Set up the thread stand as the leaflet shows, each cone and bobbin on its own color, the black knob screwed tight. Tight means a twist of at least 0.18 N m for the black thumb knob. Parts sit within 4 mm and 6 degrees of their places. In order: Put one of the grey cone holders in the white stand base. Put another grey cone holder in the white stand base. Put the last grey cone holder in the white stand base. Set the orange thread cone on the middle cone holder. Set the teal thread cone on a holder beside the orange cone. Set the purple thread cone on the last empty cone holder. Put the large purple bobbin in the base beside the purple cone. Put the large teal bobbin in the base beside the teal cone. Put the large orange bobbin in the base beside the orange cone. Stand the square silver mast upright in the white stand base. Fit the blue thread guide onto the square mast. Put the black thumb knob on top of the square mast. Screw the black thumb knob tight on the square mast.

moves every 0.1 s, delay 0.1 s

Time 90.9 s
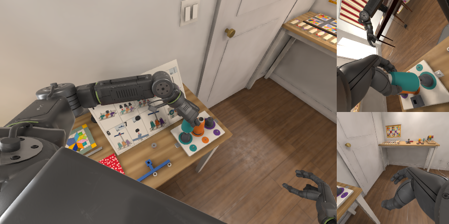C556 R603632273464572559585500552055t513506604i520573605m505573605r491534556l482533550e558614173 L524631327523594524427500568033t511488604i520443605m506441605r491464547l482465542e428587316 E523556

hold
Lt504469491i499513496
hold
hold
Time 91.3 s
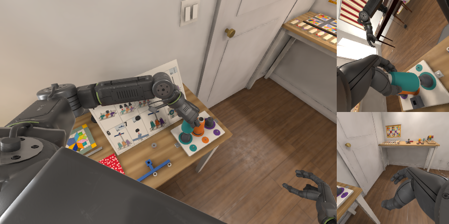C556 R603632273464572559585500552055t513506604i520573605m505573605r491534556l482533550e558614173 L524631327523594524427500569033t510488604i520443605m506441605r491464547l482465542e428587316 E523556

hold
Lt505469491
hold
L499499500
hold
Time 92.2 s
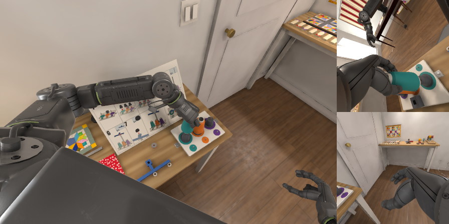C556 R603632273464572559585500552055t513506604i520573605m505573605r491534556l482533550e558614173 L524631327523594524427500568033t512488604i521443605m506441605r491464547l482465542e428587316 E523556

L499509498498500501500
L500520497496500502500
L500530497
L500535497
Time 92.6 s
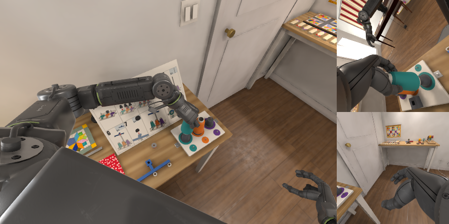C556 R603632273464572559585500552055t513506604i520573605m505573605r491534556l482533550e558614173 L524635327522595522427501568033t512488604i521443605m506441605r491464547l482465542e429589315 E523556

L500537498e506511495
L499536498t505469491
L499531498
L499523499t504476495i498510497m499512496
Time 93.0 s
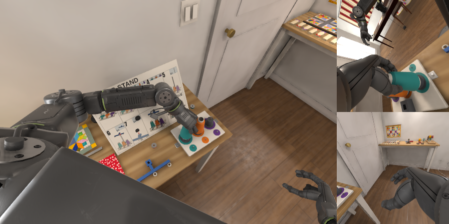C556 R603632273464572559585500552055t513506604i520573605m505573605r491534556l482533550e558614173 L524645326521596521427501568033t513488605i521443605m506441605r491464547l482465542e430592314 E523556

L500515499t500492499i499504499m499504499
Lt498500500i500499500m500499500
Lt498501500m500498500
Lt499501500i500498500m501498500
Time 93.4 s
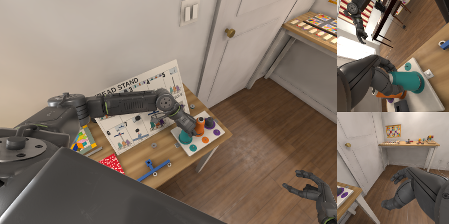C556 R603632273464572559585500552055t513506604i520573605m505573605r491534556l482533550e558614173 L524651326521595521427501568036t513490605i521441605m506440605r491464547l482465542e431594313 E523556

Lt500502500i500498500m500498500
Lt500504499i500493500m500494500r500500501l500501501
Lt500507499i500488500m500489500r500501504l501502502
Lt500505500i499488500m500490500r500501503l500501503
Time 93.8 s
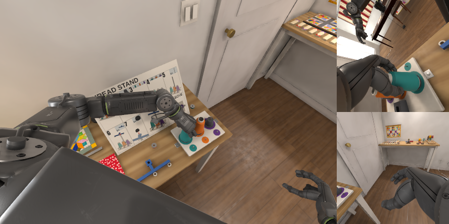C556 R603632273464572559585500552055t513506604i520573605m505573605r491534556l482533550e558614173 L524651326521595521427501568041t513491605i521438605m506437605r491464547l482465543e431594313 E523556

Lt500502500r500501506l501502504
Li499497500m499497500l500501505
L499499500t500498500r500501504
Lr500500502
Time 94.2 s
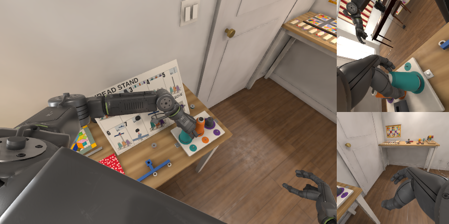C556 R603632273464572559585500552055t513506604i520573605m505573605r491534556l482533550e558614173 L524651326521595521427501568056t513496604i520427606m506428605r491466553l482467547e431594313 E523556

hold
Ll501500501
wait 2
L497487496
L494473494500499499500t500502500i500498500m500497500
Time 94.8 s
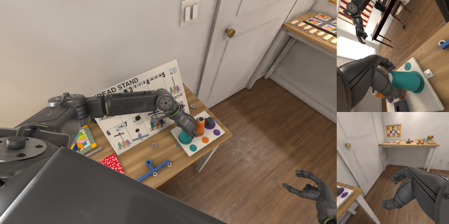C556 R603632273464572559585500552055t513506604i520573605m505573605r491534556l482533550e558614173 L524651326521595521427501568055t513494604i520427606m505427605r491466555l482468550e431594313 E523556

L488457495500496495500
L482447497499493490500t500502500
L477443500499490485500
L474442503499487481500
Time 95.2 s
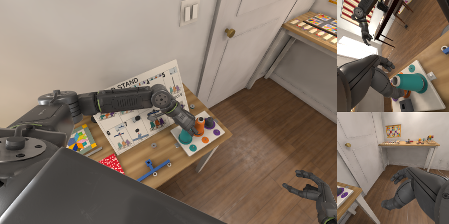C556 R603632273464572559585500552055t513506604i520573605m505573605r491534556l482533550e558613173 L522641325524595522425504566058t512496604i520425606m505425605r491466555l482468550e425590313 E523556

L473444505500486478500
L474446507500485477500
L474448508500485477500
L475449509500485477500
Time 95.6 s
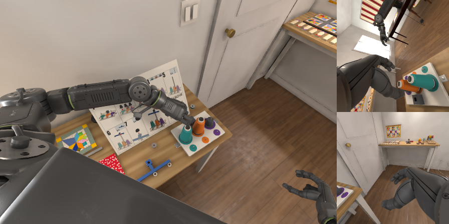C556 R603632273464572559585500552055t513506604i520573605m505573605r491534556l482533550e559614173 L515624327540588526419520555059t512496604i520425606m505424605r491466555l482468550e410582307 E523556

L476450511500485477500
L478450514500484477500
L480449520499483478500
L483450526498482479500
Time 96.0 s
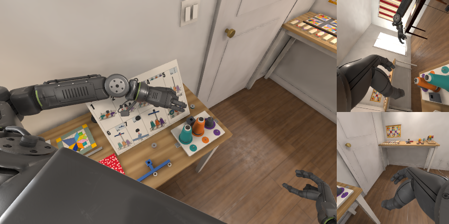C556 R604632273464572559585500552055t513506604i520573605m505573605r491534556l482533550e559614173 L508608330555577533419540543059t512496604i520425606m505424605r491466555l482468550e398573299 E523556

L488451536497481480500e489491488
L493452546496480482500
L500456556495480485500
L506462564493481489500
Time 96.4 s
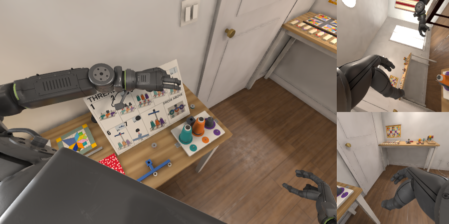C556 R604632273464572559585500552055t513506604i520573605m505573605r491534556l482533550e559614173 L504593340563566542423558526059t512496604i520425606m505424605r491466555l482468550e394568295 E523556

L511471569492482493500
L512480572490483497500
L505492571487483501500e525471538
L496503567485483505500
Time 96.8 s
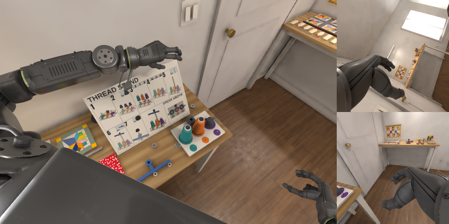C556 R604632273464572559585500552055t513506604i520573605m505573605r491534556l482533550e559614173 L507583362560564548425566504059t512496604i520425606m505424605r491466555l482468550e401565306 E523556

L483516560483484509500
L472526552482485512500
L463536543481486514500
L458543536481487516500
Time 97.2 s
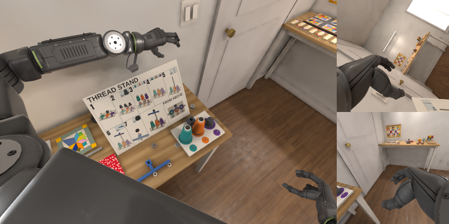C556 R603632273464572559585500552055t513506604i520573605m505573605r491534556l482533550e558614173 L502588380547577544421559481059t512496604i520425606m505424605r491466555l482468550e406557312 E523556

L454548529480488516500e506492506
L452551524480489517500
L451553520480489516500
L451555518481489516500
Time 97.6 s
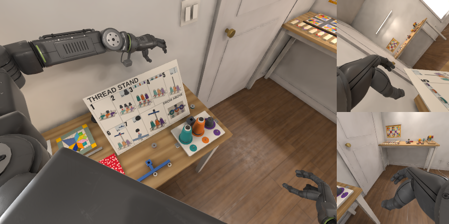C556 R604632273464572559585500552055t513506604i520573605m505573605r491534556l482533550e559613173 L488603389529591530417539461059t512496604i520425606m505424605r491466555l482468550e408556314 E523556

L452558516481489516500
L454560515482490515500
L458562514483490514500
L463562512485490512500e525518514
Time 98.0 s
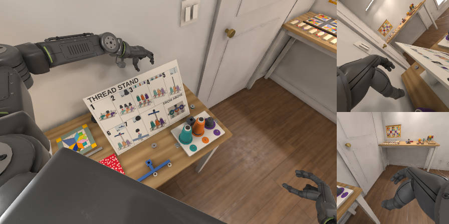C556 R604632273464572559585500552055t513506604i520573605m505573605r491534556l482533550e559614173 L475619393513598515417519448059t512496604i520425606m505424605r491466555l482468550e411558316 E523556

L472556509489492509500
L481548506492494506500
L489534503496496504500
L494521501
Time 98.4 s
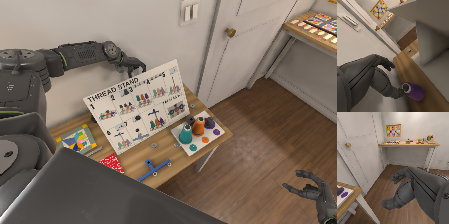C556 R603632273464572559585500552055t513506604i520573605m505573605r491534556l482533550e559613173 L464638396502600501421502438059t512496604i520425606m505424605r491466555l482468550e419565320 E523556

L497510500
L499504499500499501500
hold
hold
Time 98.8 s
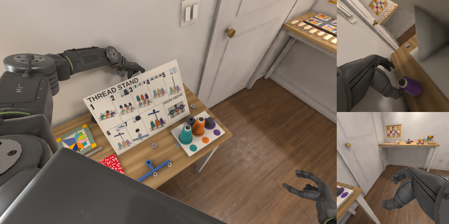C556 R603632273464572559585500552055t513506604i520573605m505573605r491534556l482533550e559613173 L463642397500600500422500437059t512496604i520425606m505424605r491466555l482468550e420567321 E523556

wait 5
L501499499
hold
hold
L500511497
L498523496
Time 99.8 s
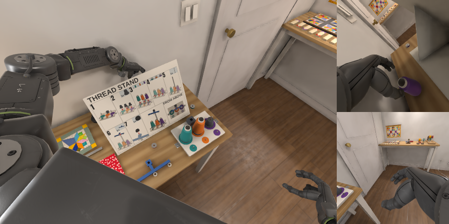C556 R603632273464572559585500552055t513506604i520573605m505573605r491534556l482533550e559613173 L463642397500600500422500437059t512496604i520425606m505424605r491466555l482468550e421567321 E523556

L498533496
L497535497t500496500i500502500m500503500
L499529498t500495500i500504500m500505500
L499522498m500505500
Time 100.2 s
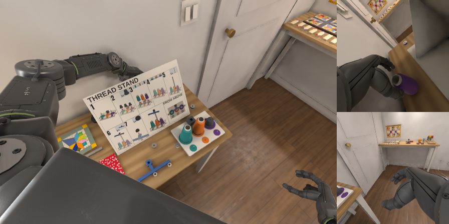C556 R603632273464572559585500552055t513506604i520573605m505573605r491534556l482533550e559613173 L463650396500600500422500437058t512496604i520425606m505425605r491466555l482468550e423572321 E523556

Lt500497500i500501500m500501500
L500506498t500490500i500504500m500504500r500500499l500499499
Lt500498500i500501500m500501500r500501500l500499500
Lt500498500i500502500m500502500
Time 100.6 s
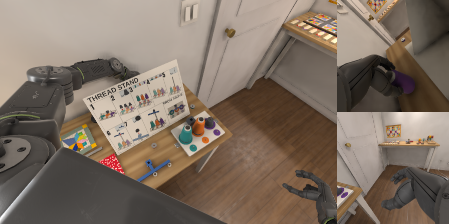C556 R603632273464572559585500552055t513506604i520573605m505573605r491534556l482533550e559613173 L462656396500600500422500437049t513490604i520429606m505429605r491466555l482467550e426576321 E523556

Lt500502500i500505500m500505500r500500501l500500501
hold
Li500505500m500505500
Li500505500m500505500
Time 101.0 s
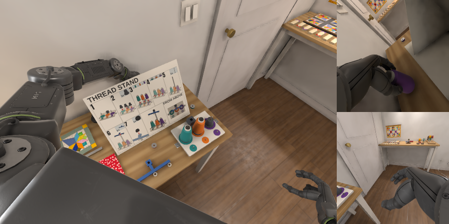C556 R603632273464572559585500552055t513506604i520573605m505573605r491534556l482533550e559613173 L462656396500600500422500437042t512489604i520434606m505434605r491466556l482467550e426576321 E523556

Li500506500m500505500
Li500506500m500505500
Li500506500m500499500
Lt500493499i500503499m500502499
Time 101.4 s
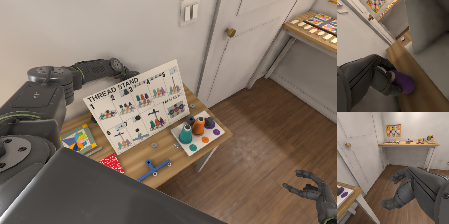C556 R603632273464572559585500552055t513506604i520573605m505573605r491534556l482533550e558613173 L462656396500600500422500437038t512490604i520440606m505439605r491466556l482467550e426576321 E523556

Lt501480497i499507498m500507498r500500498l500500498
Lt502476495i499509497m500510497
Lt502481497i499509498m500508498r500500497l501500498
Lt502480496i498511497m500510497l501500498
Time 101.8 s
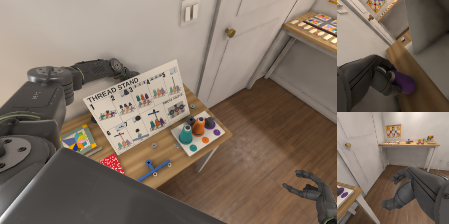C556 R603632273464572559585500552055t513506604i520573605m505573605r491534556l482533550e559613173 L462656396500600500422500437034t512487604i520440605m505439605r491466554l482467549e426576320 E523556

Lt502480496r500500498
Lt502479496r500500498l500500498
Lt502478495i499512497r500500498l500500498
Lt502477495r500500498
Lm500510497r500500498l500500498
Lt502476495r500500498
L500497499t502475494i498513497m500511496r500499498l500499498
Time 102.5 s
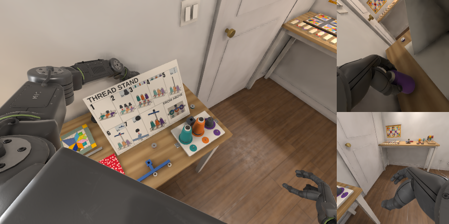C556 R603632273464572559585500552055t513506604i520573605m505573605r491534556l482533550e558613173 L462656396500600500422500437034t512486604i521440605m505439605r492466550l482467545e426576321 E523556

L500490499r500499498
L500479499m500512496
L501463499t503474493i498514496r500499499l500499499e483472501
L502448498
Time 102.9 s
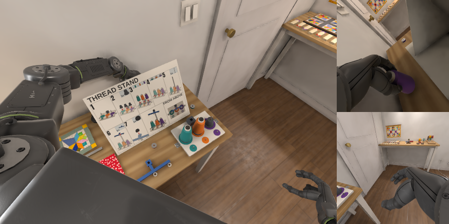C556 R603632273464572559585500552055t513506604i520573605m505573605r491534556l482533550e559613173 L462653396500600500422500437034t512486604i521440605m506440605r492466548l482466543e425575320 E523556

L506435496500499501500t503471492i498515496m499513495
L511427494500498501500r500499499
L516422493500497502500
L519421492501497503500e485456496
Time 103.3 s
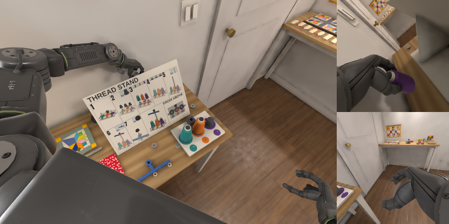C556 R603631273464572559585500552055t513506604i520573605m505573605r491534556l482533550e559613173 L464634395499600500423500436033t513486604i521441605m505440605r492465547l482465543e418563320 E523556

L522420491501496503500
L523421491501496504500
L526421490501496503500
L528423488501496504500
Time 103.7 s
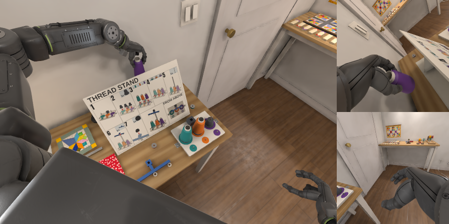C556 R603632273464572559585500552055t513506604i520573605m505573605r491534556l482533550e559614173 L471611393496600501426498433033t513486604i521441605m505440605r492464547l482465543e414550319 E523556

L534428484501496504500e507469502
L541435479501496504500
L549450472
L556465466501498503500
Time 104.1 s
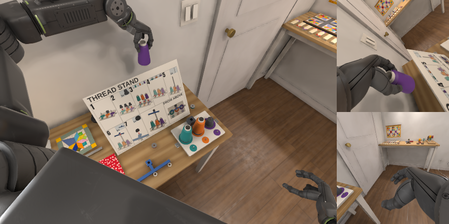C556 R603631273464572559585500552055t513506604i520573605m505573605r491534556l482533550e559614173 L483588388491600502429495430033t513486604i521441605m505440605r492464547l482465543e416539320 E523556

L561485461
L563501458500500502500e529488514
L563517456e532493515
L561528456500502500500e535498516
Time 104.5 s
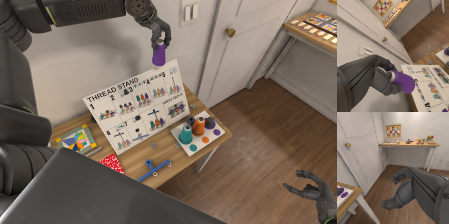C556 R603632273464572559585500552055t513506604i520573605m505573605r491534556l482533550e558614173 L501586376489599503430494429033t513486604i521441605m505440605r492464547l482465543e423535323 E523556

L559536457e536504516
L558539458500503499500e539508516
L557540460499504499500
L557542461499505498500
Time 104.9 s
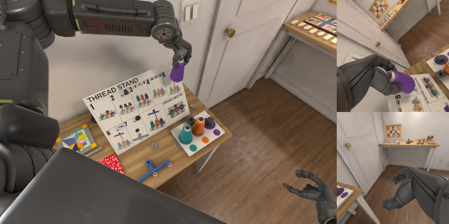C556 R603632273464572559585500552055t513506604i520573605m505573605r491534556l482533550e558613173 L517595366489599503428494431033t513486604i521441605m505440605r492464547l482465543e432536327 E523556

L558542463499506497500
L558543465499507497500e552524511
L559544469498509496500e552526508
L558546473498511494500e550529505
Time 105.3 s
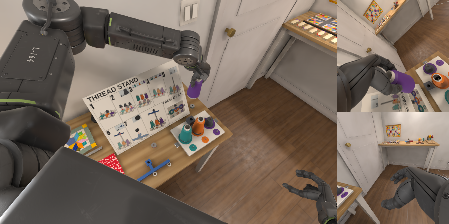C556 R603632273464572559585500552055t513506604i520573605m505573605r491534556l482533550e558614173 L534608355491600502424494435033t513486604i521441605m505440605r492464547l482465543e446541331 E523556

L554547479498513493500
L548547483498513493500
L535542489498510494500
L524535493499507496500
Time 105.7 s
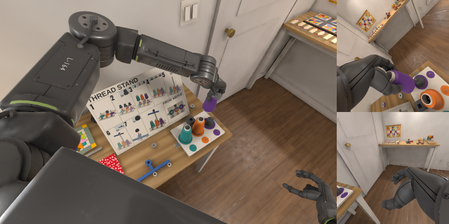C556 R603632273464572559585500552055t513506604i520573605m505573605r491534556l482533550e558613173 L551623349497600501416498445033t513486604i521441605m505440605r492464547l482465543e460550333 E523556

L513524496500504497500
L506514498
hold
L500502500
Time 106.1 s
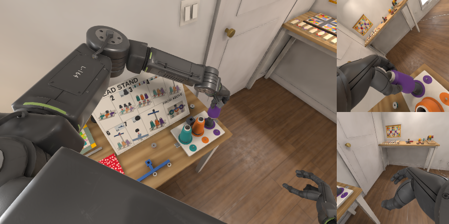C556 R603632273464572559585500552055t513506604i520573605m505573605r491534556l482533550e558613173 L556631347500600500414500450033t513486604i521441605m505440605r492464547l482465543e466558332 E523556

L499501500
Li497515495
hold
hold
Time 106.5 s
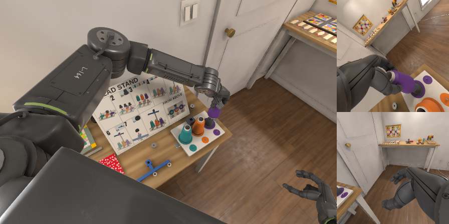C556 R603632273464572559585500552055t513506604i520573605m505573605r491534556l482533550e558613173 L556631347500600500414500450033t513486604i521441605m505440605r492464547l482465543e466558332 E523556

hold
hold
hold
L497499499
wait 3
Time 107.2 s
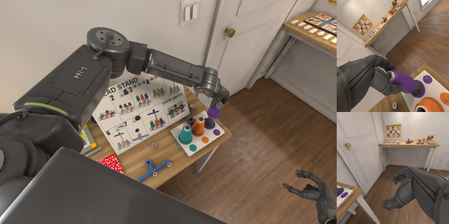C556 R603632273464572559585500552055t513506604i520573605m505573605r491534556l482533550e558613173 L556631347500600500414500450033t513486604i520441605m504440605r492464547l482465543e466558332 E523556

hold
L499510500499500501500
L500520500498500502500
L500531500498500503500
L500535500e512518495
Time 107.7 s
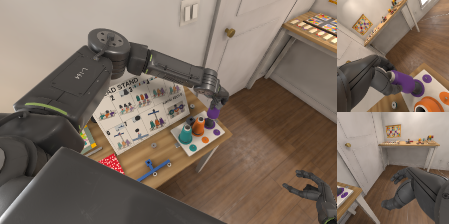C556 R603632273464572559585500552055t513506604i520573605m505573605r491534556l482533550e558613173 L555634348499600499414499450033t513486604i520441605m504440605r492464547l482465543e466560331 E523556

L499537499e510521494
L499535499e510520494
L499530499e508518494
L499524499t501478495i498511497m501510497
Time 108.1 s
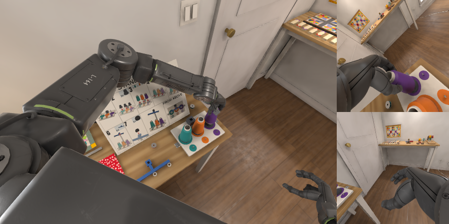C556 R603632273464572559585500552055t513506604i520573605m505573605r491534556l482533550e558613173 L556645348497600498414496450033t513486604i520441605m504440605r492464547l482465543e470566330 E523556

Lt500492499i499504499m500503499
L499508499t500501500i500499500m500499500
L499502499t500501500i500499500
Lt500502500i500498500m500498500
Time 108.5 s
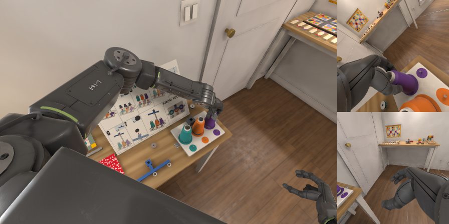C556 R603632273464572559585500552055t513506604i520573605m505573605r491534556l482533550e558613173 L556651348497600498414497450037t513488605i520439605m505439605r492464547l482465543e471570328 E523556

Lt500502500i500498500m500498500
Lt500504500i500494500m500494500r500501501l500500501
Lt500507500i500489500m500490500r500502503
Lt500505500r500501505l500502504
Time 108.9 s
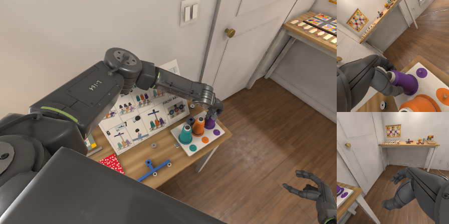C556 R603632273464572559585500552055t513506604i520573605m505573605r491534556l482533550e558613173 L556651348497600498414497450044t513491605i520435605m505435605r492465547l482465543e471570329 E523556

Lm501494500r500501504l500501503
Ll501502505
Lr500500502
Lt500499500r500500502l501501503
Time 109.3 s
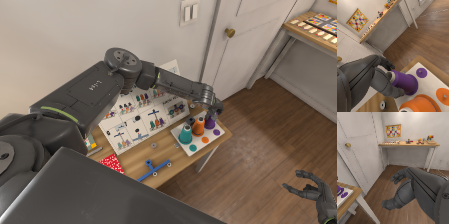C556 R603632273464572559585500552055t513506604i520573605m505573605r491534556l482533550e558613173 L556651348497600498414497450055t512495605i520427605m505427605r492466552l482467548e471570329 E523556

Lt500499500
Lr500500502l500500501
hold
Lr500500502
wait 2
L499486500500499499500
L499473499499498498500
